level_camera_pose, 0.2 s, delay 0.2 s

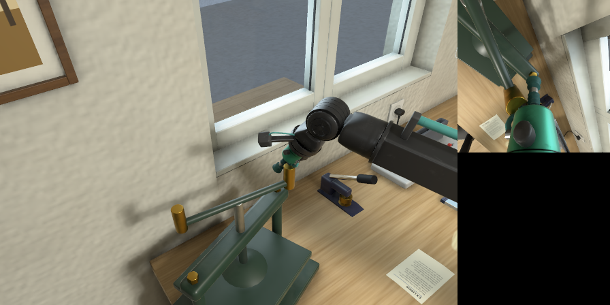R 71 498 614, -46 83 31, -31 -48 82, 40. Camera 856, -5 58 81, 100 8 0
R518624403454583531469452582040

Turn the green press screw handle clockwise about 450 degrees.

R526625382452583528463452580040
